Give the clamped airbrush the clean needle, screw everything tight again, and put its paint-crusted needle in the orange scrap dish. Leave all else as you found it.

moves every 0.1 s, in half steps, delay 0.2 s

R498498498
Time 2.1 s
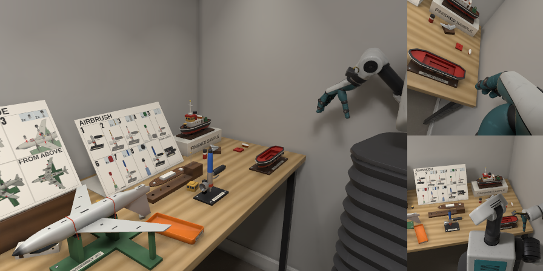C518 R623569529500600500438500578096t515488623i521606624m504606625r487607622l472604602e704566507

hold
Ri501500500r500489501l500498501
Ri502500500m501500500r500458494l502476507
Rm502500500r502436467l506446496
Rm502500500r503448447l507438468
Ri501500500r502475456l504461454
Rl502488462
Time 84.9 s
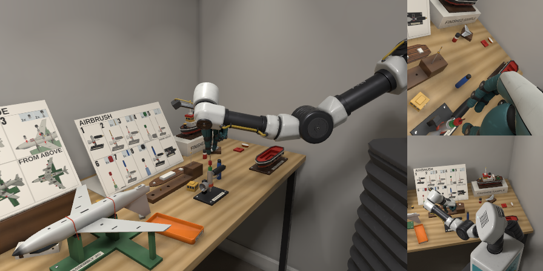C518 R503590481500600500527500596023t515528624i523566625m507566625r490540566l479539559e575558449

R502508498500508500500t500502500i500498500m500498500
R502520498500516500500t500504499m500498499
R502526498500516500500t500501500i500501500m500499500
R502526498500512500500t500506499i500498499m500497499r500500499
R502524498500510500500t500498500i501500500m500501500r500499500
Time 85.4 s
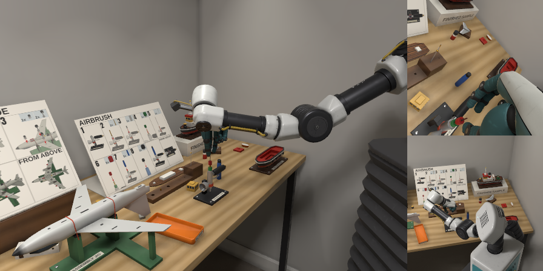C518 R503593481500600500533500594019t515530624i523564625m507564625r490540566l479539559e573556449

R502522498500512502500t500503499i500497499m500498499r500500499
R502522498500516502500t500497501i500500501m500501501r500500501
R502522498500516500500
R502512498500512500500t500498501
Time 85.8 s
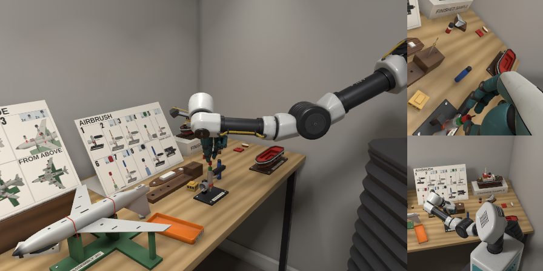C518 R503599481500600500541500591016t515532623i524563625m507563624r490540566l479539559e572554450

hold
hold
hold
hold
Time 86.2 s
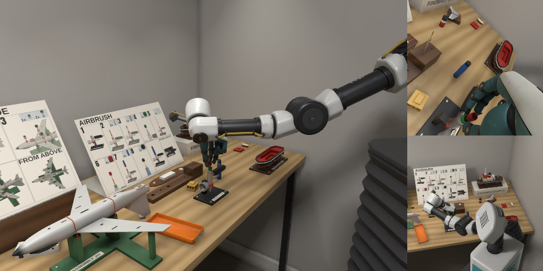C518 R503601481500600500547500588019t515530624i524564626m507564625r490540566l479539559e571552450

Rt500505500i500494500m500494500
hold
Rt500505500i500493500m500494500
Rt500505500i500493500m500494500
Rt500500499i500493500m500494500
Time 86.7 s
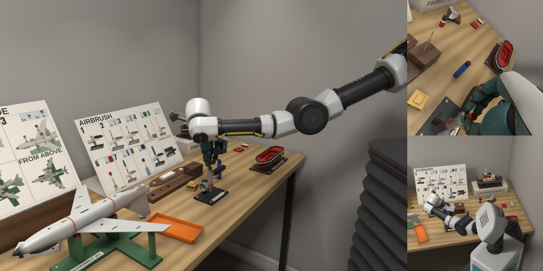C518 R503601481500600500547500588010t515533625i524559626m507559626r490540566l479539559e571552450

Rt500501499m500499499
Rt500508498i499497498m499497498r500500499
Rt501515496i498496497m499494496r500500497l500500498
R502496496500494500500t501516495i498496497m499493497l501500497
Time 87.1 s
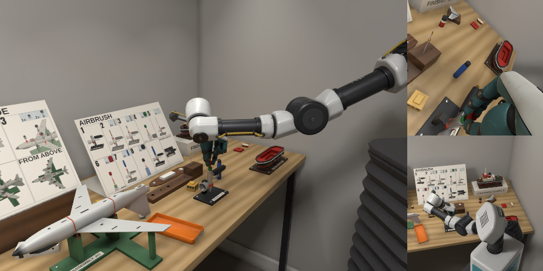C518 R503601481500600500547500588006t515534624i524552626m507556626r490540566l479539559e571552450

R502496498500470500500t501512496i499497498m500494497r500500497
R504496499500442500500r500500497l501501497
R504496499500422500500t500510497r500500497
R504496499500408500500t499511496m499493497r500500497l500500498
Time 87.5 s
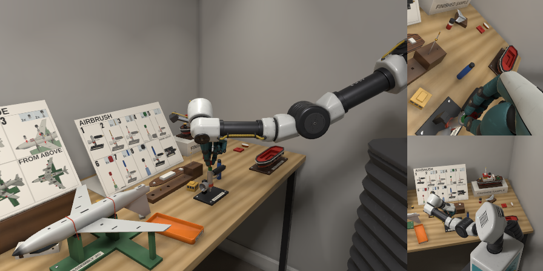C518 R503601481500600499529500596002t516537624i523552625m506556625r490540563l479539556e575559449

R504496499500396500500t499513495i499494498m499493497r500500497l500500498
R504496499502386502500t497512496i499495498m500494497l500500498
R504496500502382502500t496512495i499494498r500501497l500501498
R504496500500380502500t495514495i498493498m500494497l500501498
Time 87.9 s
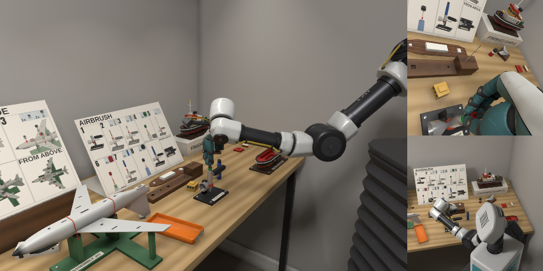C518 R503601481501600499461501592000t519538624i524553625m506554625r490540559l479540553e589575451

R502496500500380500500i498494498
R502496502500380500500r500501499l500501499
R502496502500380502500
R502496502500380502500
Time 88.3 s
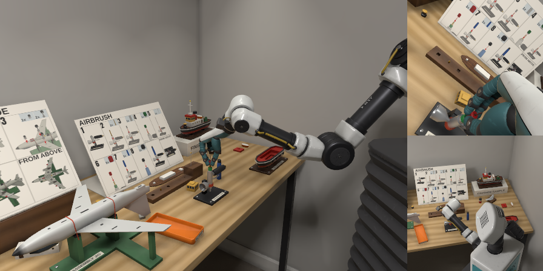C518 R503601481501600500406501534001t517538624i523552625m506555625r490541557l478541551e599583463

R502496502498380500500i499495498r499501499
R502494502498380500500
R502494502498382500500
R500496502498384500500t496514495m500492496r500501499
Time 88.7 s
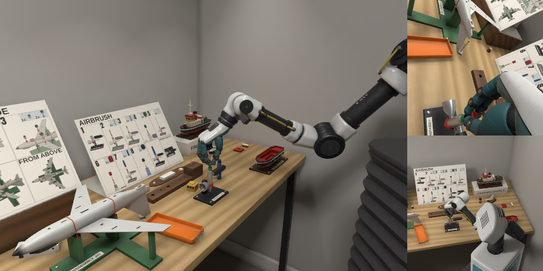C518 R503601481501600501407501463001t517538624i524552625m506555625r490542556l478541551e599580478

R500496502498392500500
R500494502498408500500
R500494500498428500500
R500494500498444498500t496513495
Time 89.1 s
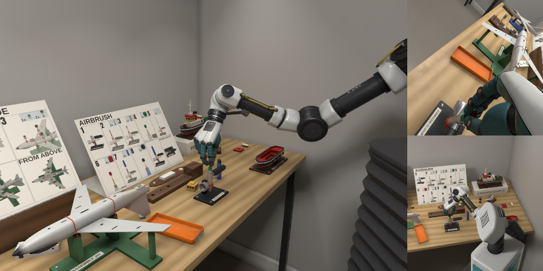C518 R503601481499600501465501406000t516539624i524552625m506556625r490543556l478542551e584564484

R500494500498450498500
R500494500500452498500
R500494498500464500500
hold
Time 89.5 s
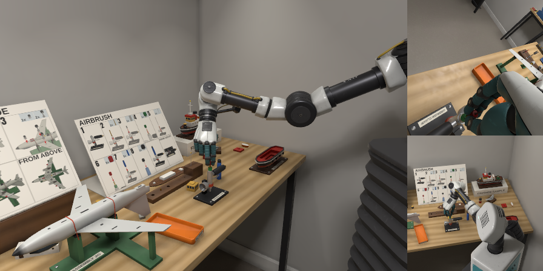C518 R503601481500600500497500400001t515539624i524552625m506557625r490543556l478542551e576554481

hold
hold
R502494496500500498500t498508497i499497499m499493497
R502494496500498498500t500502499i500499499m500498499
Rt500498500i500502500m500501500
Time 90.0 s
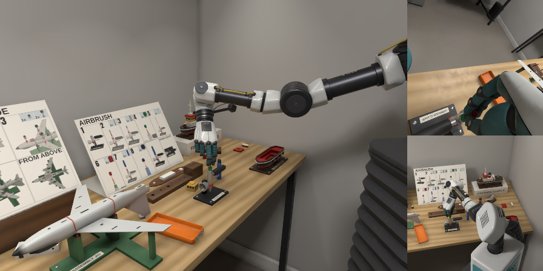C518 R503601482499600500509500400001t515539624i524552625m506557625r490543556l478542551e571546478

R502494496500498500500t500496500i500504500m501504500
R502494496500498500500t499494500i501508500m500506500r500500501l500500501
R502496496500500500500t500494501i500508500m500506500r500499504l500500503
R502494496500514500500t500497501i500508500m500503500r500497505l500499503
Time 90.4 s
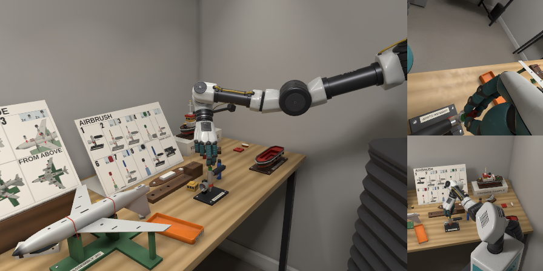C518 R503601482500600500511500401005t515537624i525555625m506559625r490543556l478542551e570544478

R504496497500530498500i498504500m500500499r500498506l501498506
R508496499500538498500i499500500m500499500r500500504l500499503
R506496499500540500500m500499500r500500504l500500503
R504496499500540502500l500500502
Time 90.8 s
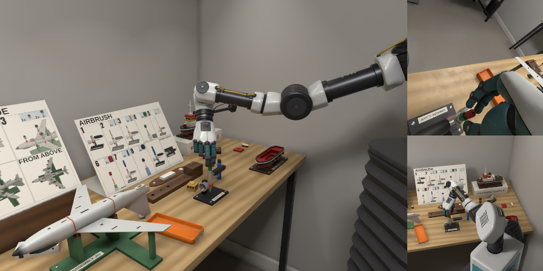C518 R503601481500600500502500400017t515531625i525564625m506564625r490540561l478540555e573550479

R502496496498544500500t500499500r500500502
R502496498500564500500r500500502
R502498496500584500500l501500501
R504498497500600500500
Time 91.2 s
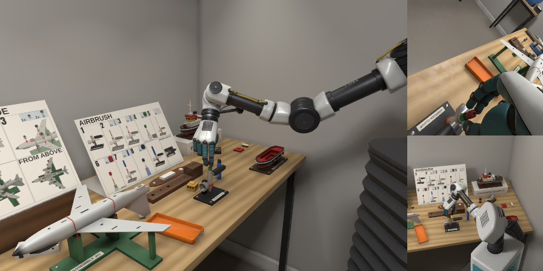C518 R503601481500600500469500405016t515531625i524563625m506563625r490540565l478540558e584564484

R504496497500608502500l501499501
R503496494500614502500
R501496494500618502500
R500496496500620500500
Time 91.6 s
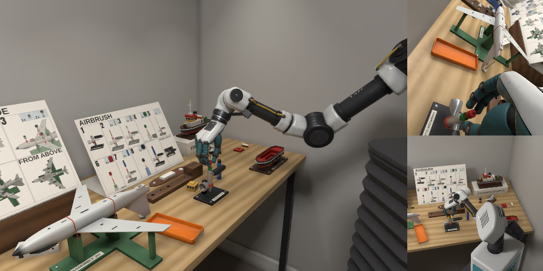C518 R503601481500600500415500447017t515531625i524563625m506563625r490540566l479539559e598578482

R500498496500622500500
R500498496502622498500
R500498498502622498500
R500496496502620498500
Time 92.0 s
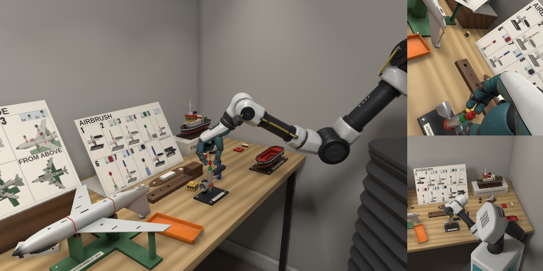C518 R503601481500600499404500526017t515531625i524563625m506563625r490540566l479539560e599583464

R500498496502620498500
R500496496502620498500
R500496498502620498500
R502494498502610498500
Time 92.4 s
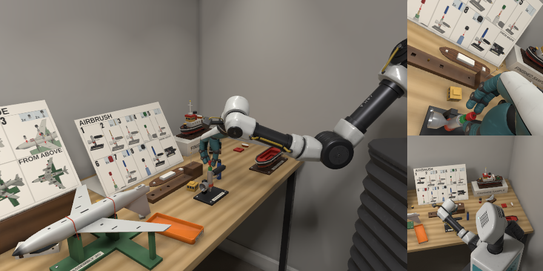C518 R503601481499600499445501584017t515531625i524563625m506563625r490540566l479539560e593578453

R502494498500594498500
R502494498500582498500
R502494498500568498500
R504494499500542498500
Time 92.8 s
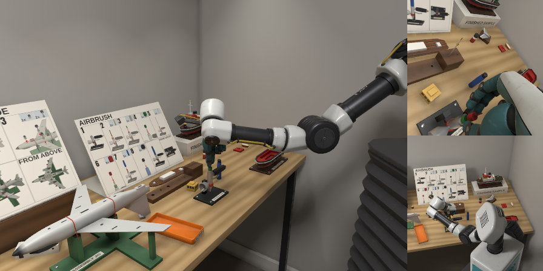C518 R503601481499600500524501597017t515531625i524563625m506563625r490540566l479539560e575559449

hold
hold
hold
hold
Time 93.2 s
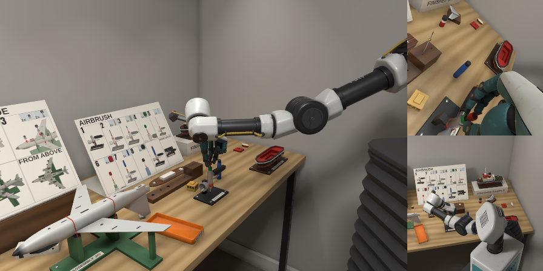C518 R503601481500600500547500588017t515531625i524563625m506563625r490540566l479539560e571551450

Rt500504500i500498500m500498500
Rt500506500i500496500m500495500
Rt500506500i500495500m500495500
Rt500506500i500495500m500495500
Rt500500499i500495500m500495500
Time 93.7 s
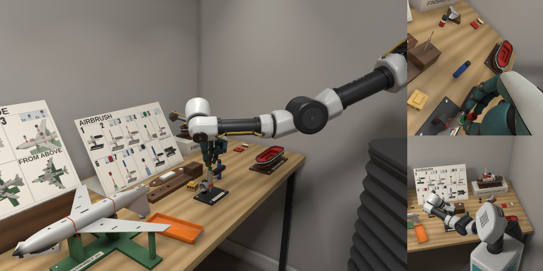C518 R503601481500600500547500588012t515534625i524561625m506561625r490540566l479539560e571551450

Rt500500499i500495500m500499500
Ri500495500
Rt500503499i499499500m500498499
Rt500508498i499499499m500496498r500500499l500500499
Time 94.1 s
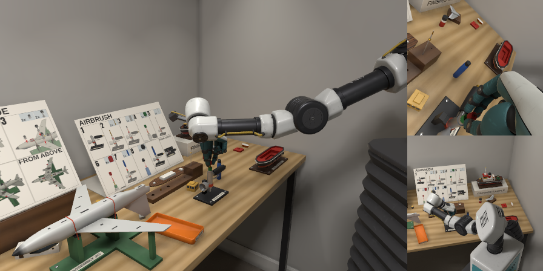C518 R503601481500600500547500588006t515534625i524554626m507557626r490540566l479539560e571551450

Rt501512497i499498498m499494498r500500497l500500497
Ri499497498l501500497
R502496498500480502500r500500497
R502496498500452502500t500509497r500500497l501501497
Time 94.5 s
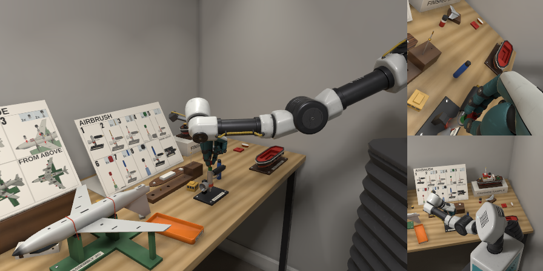C518 R503601481500600500547500588004t515536624i523553625m507556625r490540565l479539559e571551450

R504496499502432500500m500494497
R504496499502418500500t500511497i499497499m500493497r500500497
R504496499500402500500t500512496i499496499r500500497l500500498
R504496499500390500500l500500498
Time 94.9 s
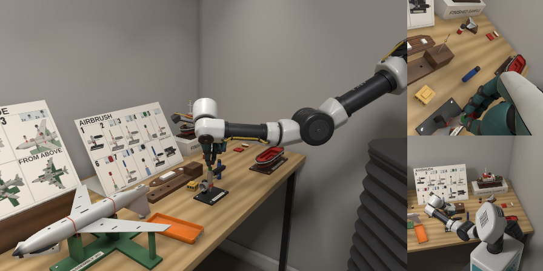C518 R503601481500600500522500598003t516537624i523553624m506556626r490540561l479540555e577562449

R504496500500384500500t499512496i499495498r500501497l500500498
R504496500502382502500t498512496l500501498
R504496500500380502500
R504496500500382502500
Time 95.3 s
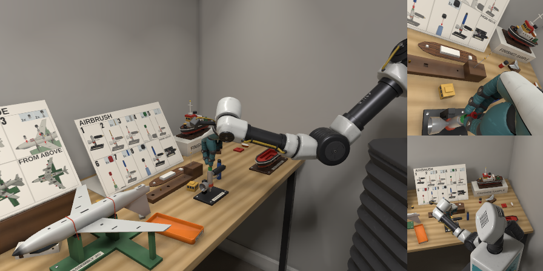C518 R503601481501600499443501582002t517537624i523553625m506555625r490540558l479540552e594580454

R504496502500382500500t497512496r499501499l500501499
R502496502500380500500
R502496502500378500500
R502496502498380500500r500502499
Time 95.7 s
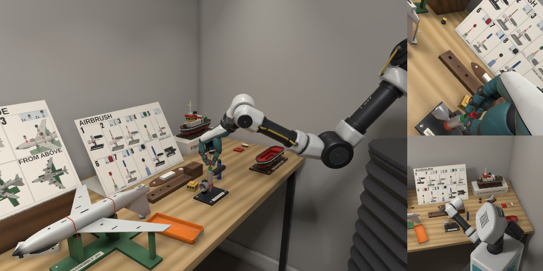C518 R503601481500600500403500525002t516537624i523554625m506555625r490541557l479541551e600583466

R502496502498380500500
R502496502498382500500
R500496502498388500500
R500494502498398500500
